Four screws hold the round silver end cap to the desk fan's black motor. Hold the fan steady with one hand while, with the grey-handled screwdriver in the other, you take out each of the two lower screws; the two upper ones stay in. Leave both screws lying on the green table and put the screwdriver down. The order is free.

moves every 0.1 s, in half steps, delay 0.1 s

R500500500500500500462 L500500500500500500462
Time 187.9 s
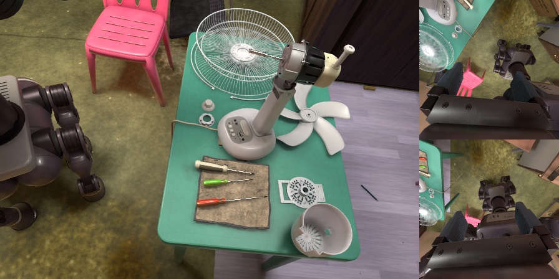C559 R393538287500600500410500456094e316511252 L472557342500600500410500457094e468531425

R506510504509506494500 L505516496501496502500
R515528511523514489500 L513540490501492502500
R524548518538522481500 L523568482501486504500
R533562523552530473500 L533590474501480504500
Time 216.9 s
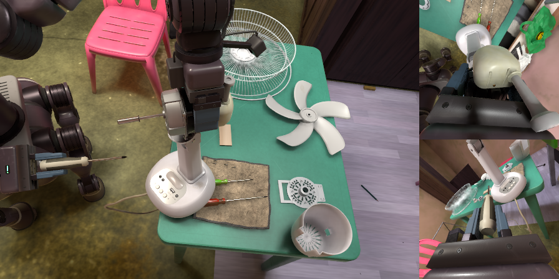C559 R438642313597509522517543411025e322689302 L508597320509597476523474406075e476548413

L488478498497500510500
L486484497498502512500
L486488497498502512500
L487488499499502513500
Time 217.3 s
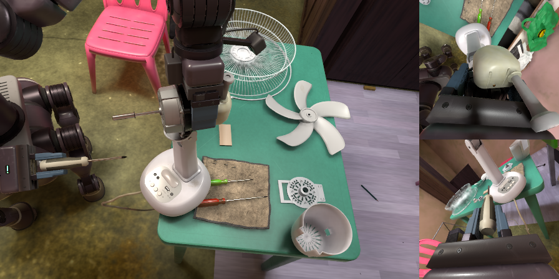C559 R438642313597509522517543411025e322688302 L506595319505597476524476406075e476548412

L488488498498500512500
L489488500499500509500
L491486499499500509500
L494486500
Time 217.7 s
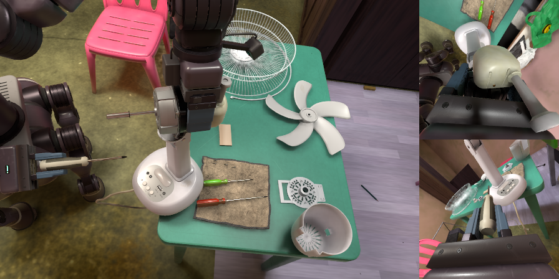C559 R438642313597509522517543411025e322688302 L505595318500597477524477406075e477549411

L494486502499500509500
hold
hold
hold
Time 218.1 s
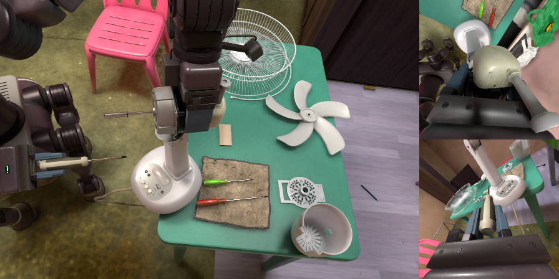C559 R438642313597509522517543411025e322688302 L504595318497597477524478405075e478549411

hold
hold
hold
hold
L498488501
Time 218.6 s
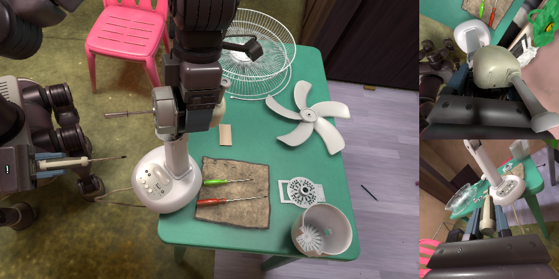C559 R438642313597509522517543411025e322688302 L504595318497597477524478405075e478549411

R498492501e501494491
R498486501497500499500e499486487 L496488501500500506500
R499480503e498478490 L496488501e510494503
R499476503e497472493 Le512490502
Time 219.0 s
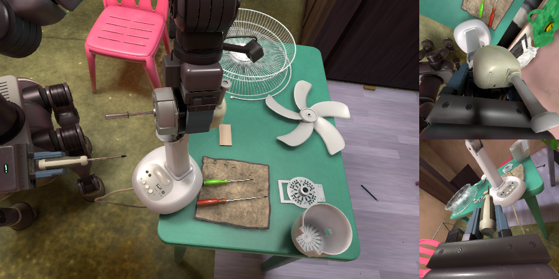C559 R438640313597508522517542411025e322687300 L504595318497597477524479405075e478549411

R498472501e494466491 Le512488504
R497466499499500498500e492460490 L496490501e514486503
R496464501e491452488 Le517484504
R496460501e489446489 Le517482504
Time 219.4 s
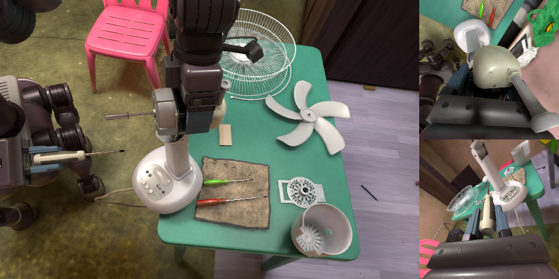C559 R438634313597508522517541410025e321681298 L504596318497597477524478405075e481546411

R498458501e489442489 Le516480502
R498456501e490440491 Le516480502
R498456501e490438491 Le514480503
R496454501e490438491 L497488503e513480501
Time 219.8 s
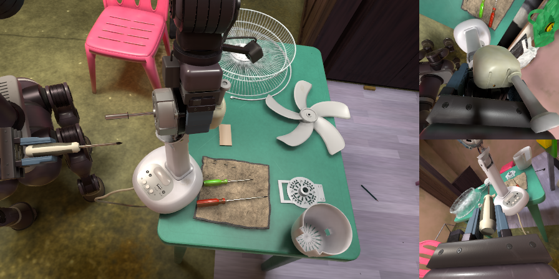C559 R438625313597508522517541410025e319669296 L504596318497597477524478405075e484542412

R498454501e490438491 L495488504e512480502
R498454501e491438493 Le509480501
R497456499e491438493 Le509480501
R496458500e489438494 Le506480500
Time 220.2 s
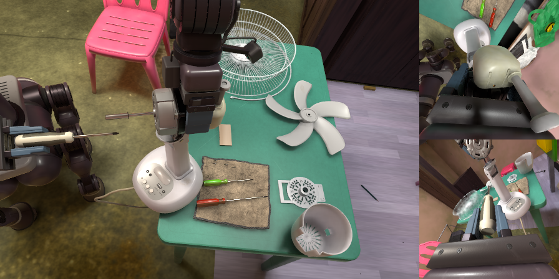C559 R438616314597508522517541411025e317656294 L504596318497597477524479405075e487538412

R497460499e490438496 Le504478500
R498462501e488438498 L494484502e504476500
R498468501e488444498 Le502476499
R498472501501500502500e492452497 L495484504e500480500
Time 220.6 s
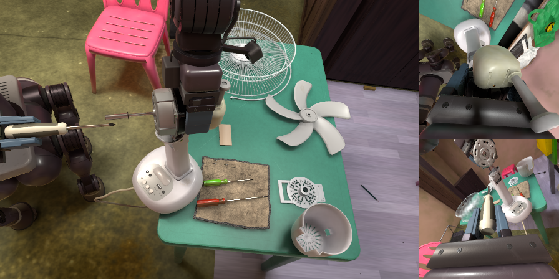C559 R438608313597508522517541411025e315643293 L504596318497597477524478405075e488534412

R497476499e494462496 Le500484500
R498478501e497470497 L496482501e499486503
R498484501e497480497 L496480501e500492500
R498488501502500499500e497486499 Le500494500
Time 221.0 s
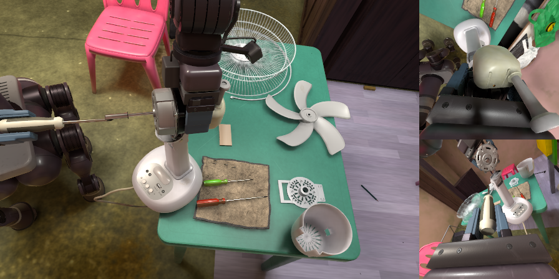C559 R438604313597509522517542411025e314634293 L504596318497597477524479405075e488531411

R497494499e497494499 L497484503
R498496501e499498498
hold
L496482501500500504500
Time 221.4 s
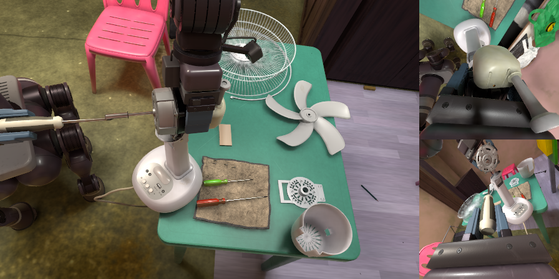C559 R438603313597509522517543411025e313633293 L504596318497597477524479405075e489530411

hold
hold
Re497484475
Re496468448
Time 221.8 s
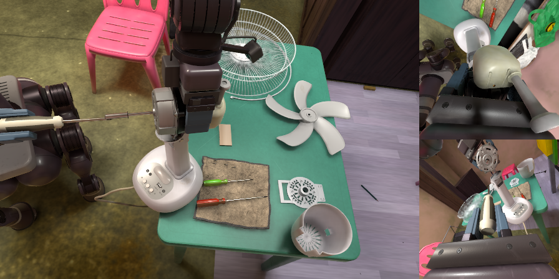C559 R438603313597509522517543411025e313633292 L504595318497597477524479405075e489530411

Re496458435
Re497456439
Re499454444
Re502456450
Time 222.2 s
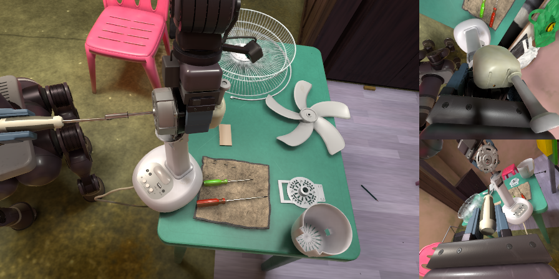C559 R438603313597509522517543411025e313625281 L504595318497597478524479405075e489530411

Re503458454
R497498499e505458457
R497496499e506456461
Re508456465
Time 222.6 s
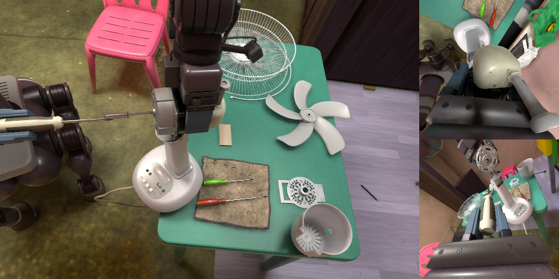C559 R438603313597509523517543411025e313616272 L504596318497597478524479405075e489530411

Re508458467
Re509458468
Re509462475
R498496501504502500500e504480488 L494488500
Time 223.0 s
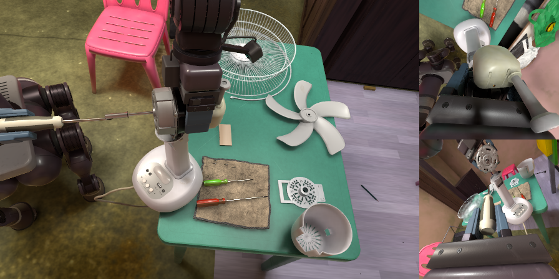C559 R438603313597509523517543411025e315608265 L504596318497597478524479405075e489530411

R497498503513502501500e501502502 L489490500
R500498504525502503500 L486496497500500504500
R501496504535504508500 L488496496
R502496506547504509500 L487498494
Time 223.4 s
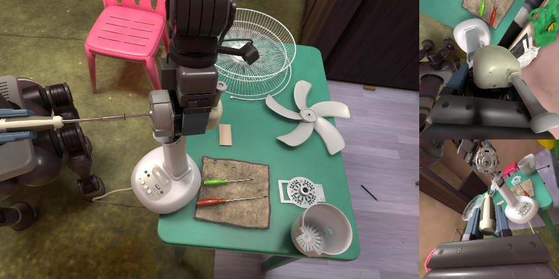C559 R438603314597508522515554417025e315607264 L503597317497597478524479405075e489531411

R503496507554504511500 L486496497
R506496509563506512500 L488498498
R510492509568506514500e509534533 L494496500
R513494510573506516500 L497496503
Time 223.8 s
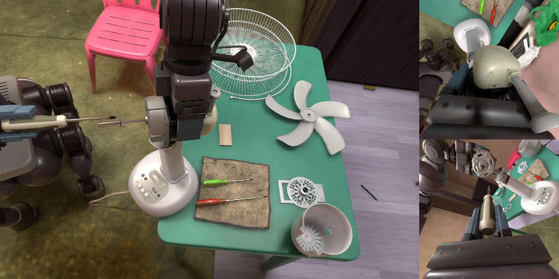C559 R439603315597508522506584446025e316613270 L501599316497597477524479405075e489531409

R514492509575506515500 L497492503499500503500
R515494511575506515500 L500492504
R518494508575506515500e516536552 L505492507
R520494507573506516500e519534553 L510494509
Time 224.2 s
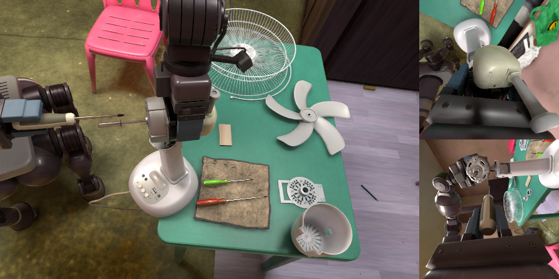C559 R443602317597508522493600497025e318621279 L501600317497597477524478405075e489532409

R518494508569506516500e520534556 L511494513
R517494506563506514500e520532556 L515496516
R517494506558506511500e520526555 L517496515
R515496505549504511500e517516538 L517494515
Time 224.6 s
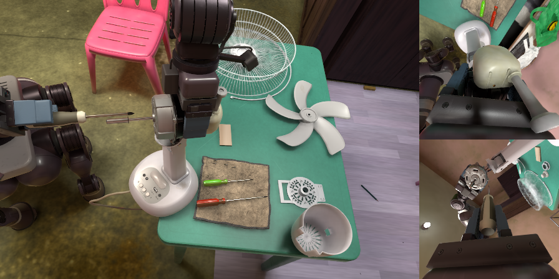C559 R447601318597507522483588544025e322628290 L504601319496597476524478406075e489531411

R510496504540504508500e513504516 L514494514
R507496502528502506500e509496501 L511492511
R505496502517502504500e506494498 L507490508
L505490507
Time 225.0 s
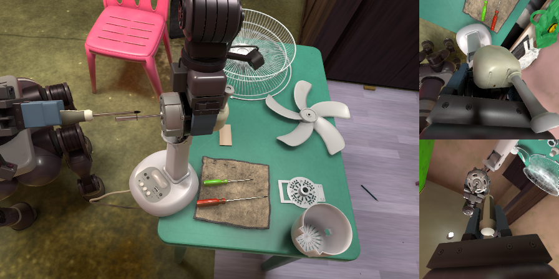C559 R450600318597508522479572566025e325629295 L507602321496597476524478405075e489531412

R498498501502500499500
hold
hold
hold
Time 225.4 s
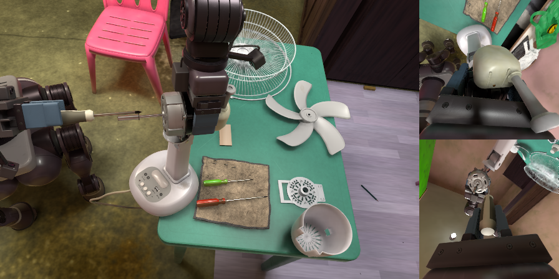C559 R450600318597507522479571568025e325629294 L507602321496597476524478406075e488531412

R501498502496500500500
R505504502476498494500
R512510502451494489500
R516512502427492484500 L501488502
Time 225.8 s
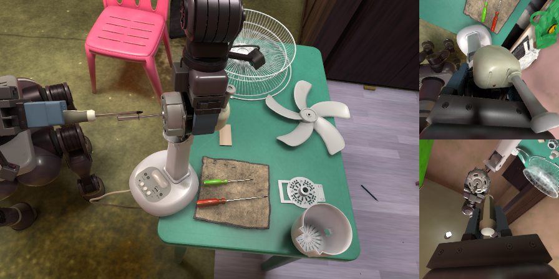C559 R451601319597508522480578559025e326628293 L507602321496597476524478406075e488531412

R517508504410490480500e518446437
R517508506401490479500e522444442
R519508505401492477500e524444452
R519508505401492477500
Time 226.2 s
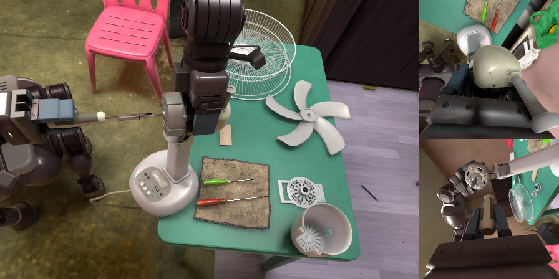C559 R455603319597509523492600498025e329618281 L507602321496597476524478405075e489531412

R519506503401492477500
R520506501401492479500
R519506499406492479500
R515504500422492482500
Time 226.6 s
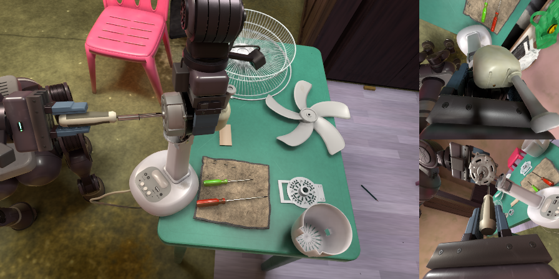C559 R459605320597509522509574433025e335608275 L507602321496597476524478405075e489531412

R511502500443494486500
R506498500467496492500
R502498499483500496500e508484493
R500498500493500498500
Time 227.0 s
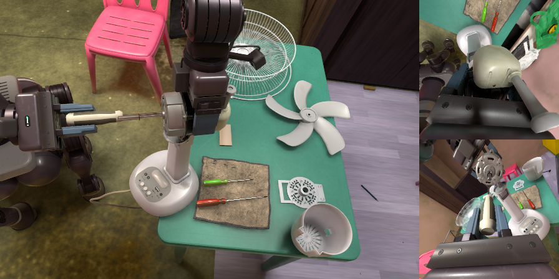C559 R462606320597509523517544412025e338602272 L507602321496597476524478405074e489531412

hold
hold
hold
R498496505523502504500
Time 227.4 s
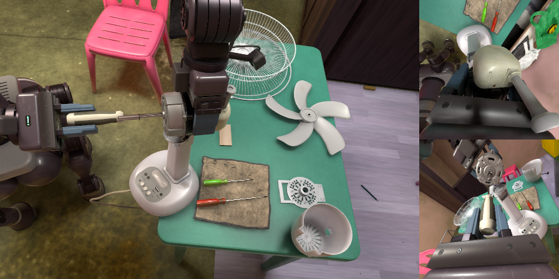C559 R462606320597509523517542411025e339600271 L507602321496597476524478405074e489531412

R499492509548504511500
R498492512571506517500
R499492509585508520500
R498496507594508521500
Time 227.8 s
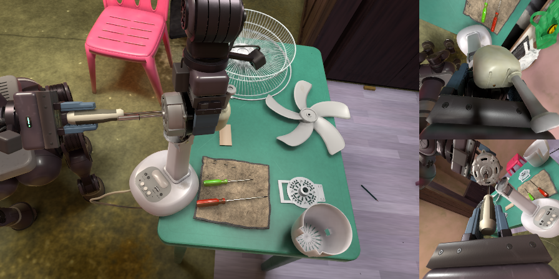C559 R462605321597509523509573433025e338604274 L508602321496597476524478405074e489531412

R499494503594508521500
R500494500594508521500e492538535
R500492500594508521500e496534534
R500492500594510519500e498520522
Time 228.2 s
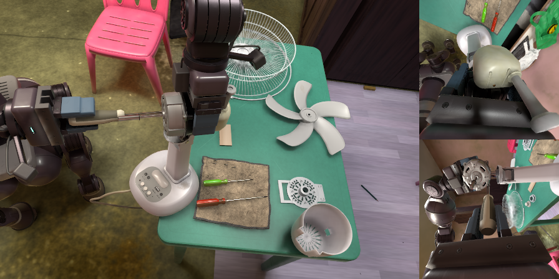C559 R462604321597509524492600494025e337613281 L507602321496597476524478405074e489531412

R500492500590508520500e501510513
R501492497573506516500e501502504
R499496498555504513500e502500499
R499496498533504508500e501496497
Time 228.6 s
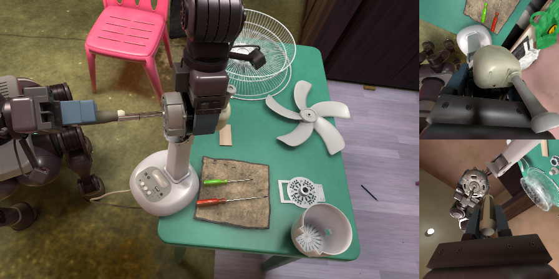C559 R463603321597508524481584551025e337616284 L507602321496597476524478405074e489531412

R497496499519502503500
R498498501
hold
hold
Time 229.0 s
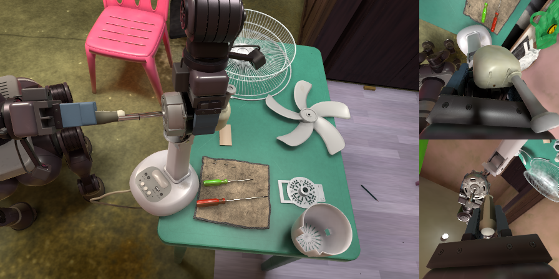C559 R463602321597508524479577561025e336615284 L507602321496597476524478405074e489531412

R498498501500500500500
Re502494493
hold
Re502486484
Re503482481
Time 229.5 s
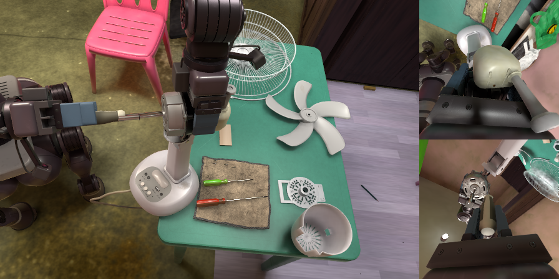C559 R463602321597508524479576561025e337615284 L507602321496597476524478405074e489531412

R501496502
R502496506
R505498507
R508500503
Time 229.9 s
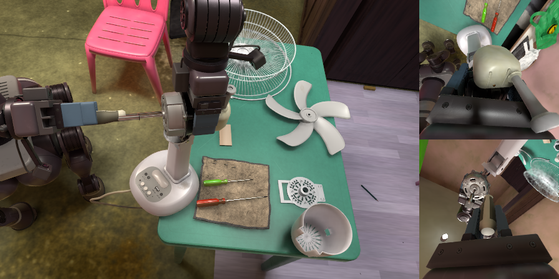C559 R463602321597508524479576561025e338612281 L507602321496597476524478405074e489531412

R509502501
R511502500
R508504499
hold
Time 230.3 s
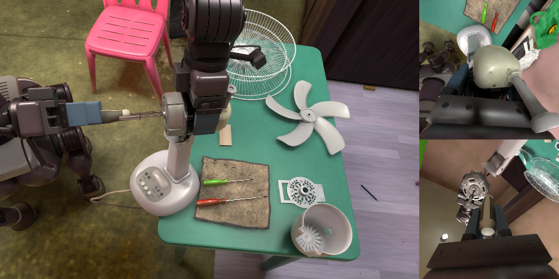C559 R465603322597507524479576561025e339612282 L508602321496597477523478405075e489531412

hold
hold
Re506492498
hold
